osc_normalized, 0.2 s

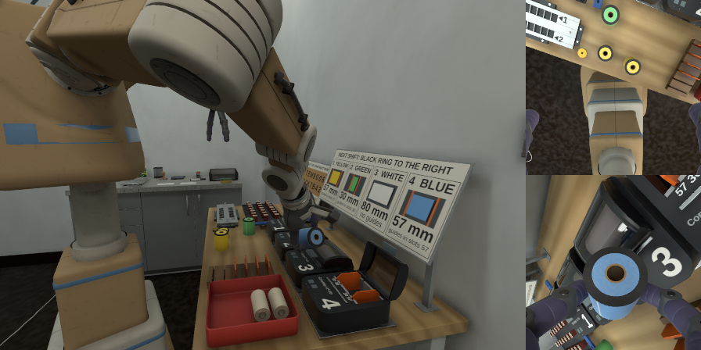R 434 -347 126, 55 30 -78, -77 -17 -62, 40, tips 0 -28 146, 0 28 146. L 346 -4 364, 0 0 -100, 0 -100 0, 126, tips 0 75 146, 0 -74 147. Base. Camera 45 -743 367, 54 83 -16, 84 -55 -1

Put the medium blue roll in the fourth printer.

[0.039, -0.365, -0.022, 0.397, 0.242, -0.233, 0.61, 0.000, 0.000, 0.000, 0.000, 0.000, 0.000, 0.003, 0.000, -0.001, 0.000, 0.000, 0.000, -1.00, 0.000, 0.000, 0.000, 0.000, 0.000, 0.000, 0.000, 0.000, 0.000]
